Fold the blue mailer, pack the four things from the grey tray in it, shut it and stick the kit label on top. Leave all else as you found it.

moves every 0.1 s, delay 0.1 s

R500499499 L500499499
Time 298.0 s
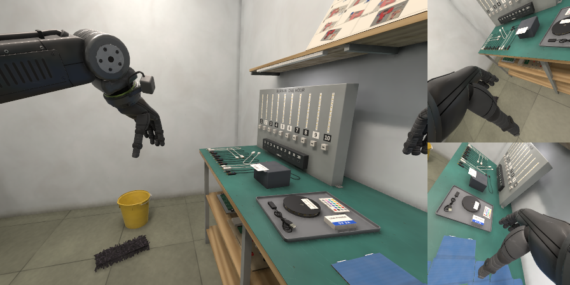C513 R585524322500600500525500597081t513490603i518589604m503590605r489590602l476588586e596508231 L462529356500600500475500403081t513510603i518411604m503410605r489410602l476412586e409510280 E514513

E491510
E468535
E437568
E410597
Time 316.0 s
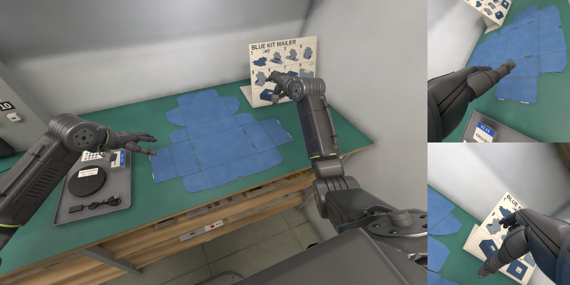C550 R554611404491590543483456588081t513490603i518589604m503590605r489590602l476588586e571609296 L440621336504600492450495414033t562427570i522384587m503378592r486385588l470402578e393594255 E480550

Lt491493497r499496496l498497497
R500499499t500501501i500499501m500498500r500498500l500499501 Lt495497499
R500502500t500505501i500497501 L500501500t496498500r500498498
R500506501t500501500i500499500m500499500r500499500 L499504502t497498499l499498498e500497503
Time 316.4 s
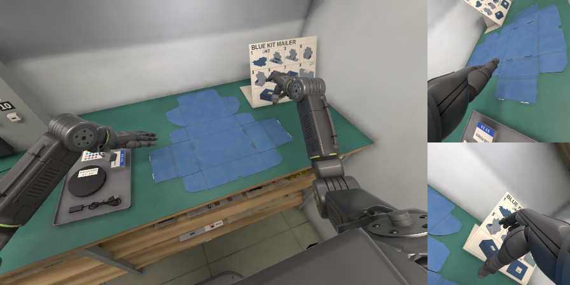C550 R554611404491590543483456588081t513491604i518588605m503589605r490589602l476587586e571609296 L440621336504600492450495414025t548414563i522382585m503371586r485379582l467398574e393594255 E480550

R499509502t500505501i500499500m500499500r500497500l500497501 L499507504t499499499l500498498e499495504
R499511503t500514502i500496501m500496500r500494500l500496502 L498510506e499494504
R498511503t500504501i500499500r500497500l500499500 L498512508
R499511503500501499500t500501500m500495500r500495500l500499501 L497514510
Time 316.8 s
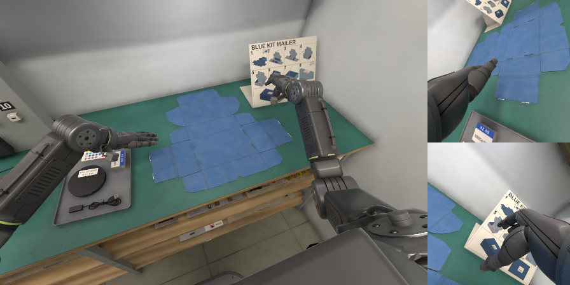C550 R554614405491590543483456588071t513500605i517581607m503586605r490584602l476584588e570610296 L440623337504600491449494414024t547413562i522382585m503371586r485378582l467396572e393593256 E480550

R499511503t500498499m500495500r500496500l500497502 L497516512
R499511503t500501499i500501498m500495500r500495500l500495503 L497518512
R499512503t500503499i500497498m500495500r500496500l500497501 L497518513
R499511502t500506500i500502499m500498500r500498500l500498501 L497518513501500501500
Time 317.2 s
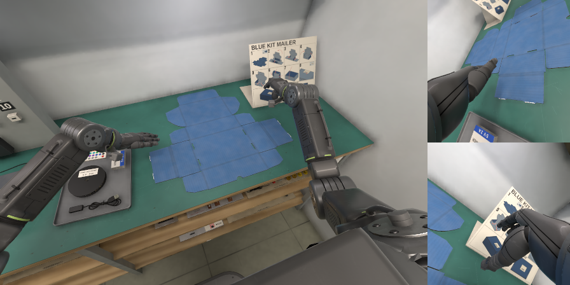C550 R553618407493590543484456588067t513500605i517580607m503580605r490579602l476580590e569610296 L439629341504600491449494414024t547413562i522382585m503371586r485378582l467396571e395593258 E480550

R499511503t500502500i500503499m500499500l500501500 L497518513
R499511503t500504500i500497500m500495500r500495500l501496502 L496518512
R499511503t500504500i500491500l501496501 L497518512
R498511503500501500500t500505500i500495500m500495500r500495500l500495502 L497518511
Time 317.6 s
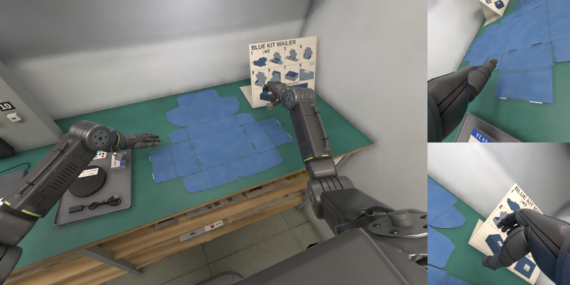C550 R553622408492590543484456588060t513504604i517578606m503576605r490575602l477578591e568610297 L438635346503600492449494414024t547413562i522382585m503371586r485378582l467396571e398594260 E480550

R498512502t500505500i500496500m500495500r500495500l500495501 L497517510
R498511503t500505500i500496500m500495500r500495500l500494500 L497515508
R499512502t500504500m500495500r500495500 L498514507
R499511503t500504500i500496500m500495500r500495500l500496500 L498513506
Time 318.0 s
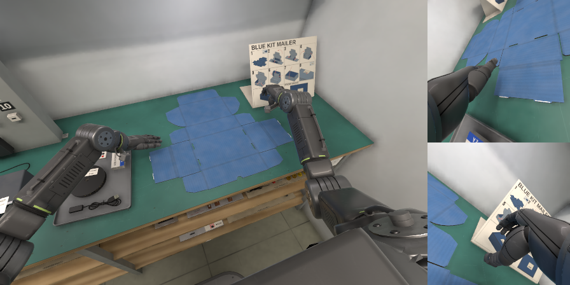C550 R553626410493590543484456589048t513510604i517571606m504569605r490569602l477570592e567610297 L437641350503600492449495414024t547413562i522382585m503371586r485378582l467396571e401596262 E480550

R499511503t500504500i500496500m500495500r500496500l500496500 L498512504
R499511503t500504500i500496500m500495500r500496500l500495500 L498511503
R499511503500501500500t500504500i500495500m500496500r500496500l500496500 L498511503
R499512503t500504500i500495500m500495500r500495500l500496500 L498511502
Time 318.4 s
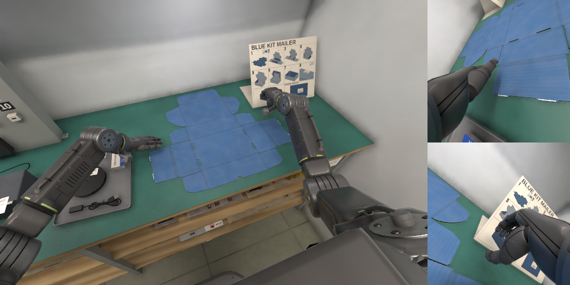C550 R553630411493590543484456589038t513515604i517567606m504563605r490564602l477565592e566610298 L437645351503600492449495414024t547413562i522382585m503371586r485378582l467396571e404596264 E480550

R498516504t500504500i500494500l500496500 L499510502
R497521506t500501500i500498500m500499500 L499510502
R497525507t501513497i500493498m500496499l500499500 L499509502
R497526508t499500500i500498500m500499500 L499508501
